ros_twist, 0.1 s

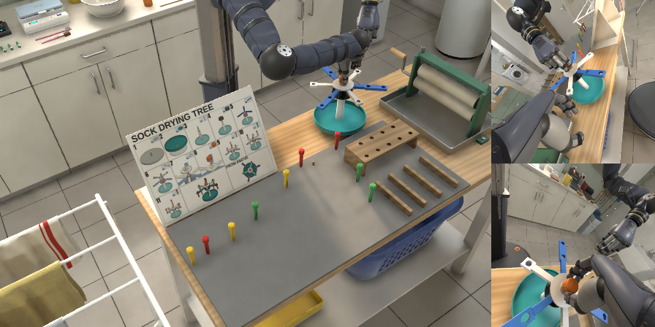R 406 -63 1059, 0 -1 -100, -31 95 -1, 22, tips 14 29 124, 25 65 125, 5 65 125, -10 41 57, -21 40 52. L 404 159 1061, 0 0 -100, -20 98 0, 35, tips 15 -22 124, 23 -72 125, 6 -72 125, -10 -40 66, -21 -39 60. Base. Camera 684 -1387 1984, -32 63 -71, 91 41 -5

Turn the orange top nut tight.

right_twist: {linear: {x: -0.002, y: 0.000, z: 0.010}, angular: {x: 0.09, y: 0.03, z: -1.28}}
right_gripper: {position: 0.007}
right_thumb: {thumb_x: 0.000, thumb_y: 0.000, thumb_z: 0.000}
right_index: {index_x: 0.000, index_y: 0.000, index_z: 0.000}
right_middle: {middle_x: 0.000, middle_y: 0.000, middle_z: 0.000}
right_ring: {ring_x: 0.000, ring_y: 0.000, ring_z: 0.000}
right_little: {little_x: 0.000, little_y: 0.000, little_z: 0.000}
left_twist: {linear: {x: 0.000, y: 0.000, z: 0.000}, angular: {x: 0.00, y: 0.00, z: 0.00}}
left_gripper: {position: 0.035}
left_thumb: {thumb_x: 0.000, thumb_y: 0.000, thumb_z: 0.000}
left_index: {index_x: 0.000, index_y: 0.000, index_z: 0.000}
left_middle: {middle_x: 0.000, middle_y: 0.000, middle_z: 0.000}
left_ring: {ring_x: 0.000, ring_y: 0.000, ring_z: 0.000}
left_little: {little_x: 0.000, little_y: 0.000, little_z: 0.000}
cmd_vel: {linear: {x: 0.000, y: 0.000}, angular: {z: 0.00}}
